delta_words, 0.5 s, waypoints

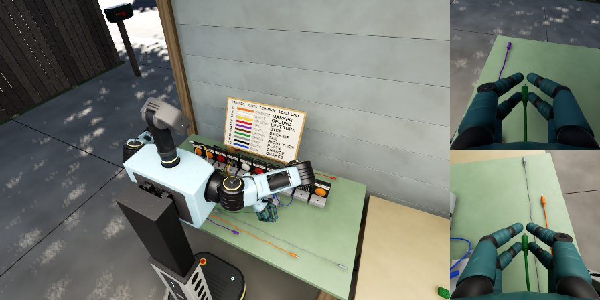R 142 1035 646, 55 76 -35, -57 4 -82, 4, tips 19 -10 131, 19 10 131, -19 12 132, -19 -12 131. L -408 1056 937, -70 61 37, 42 -8 91, 4, tips 19 10 131, 19 -10 131, -19 -11 131, -19 11 131. Base. Camera 1154, -6 66 75, 100 9 0

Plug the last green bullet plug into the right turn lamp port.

R right 86 up 21 near 33 tipaway 14 cw 4 tipleft 19 open 1t500500500i500500500m500484493r500515494 L right 130 up 30 near 60 tipnear 5 ccw 4 tipright 18 open 1t500501500i500499500m500536476r500464476 B500500500
